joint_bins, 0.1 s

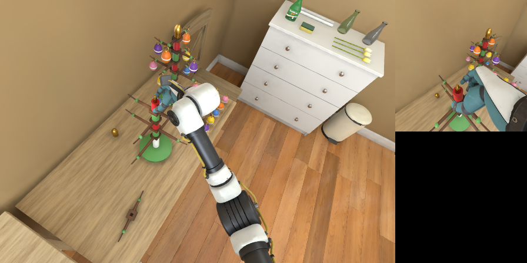R joints 52 47 70 31 -76 54, 600 -608 344, 49 30 -82, 50 -87 -2, 33, tips 15 14 124, 15 80 125, 7 44 74, -10 40 64, -21 39 59. Torso joints 339. Base. Camera 342 -238 904, 13 -52 -84, -86 -48 16

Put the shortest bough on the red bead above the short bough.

127 134 133 134 124 128 86 128 128 128 128 128 128 128 128 128 128 128 128 128 128 128 128 128 128 128
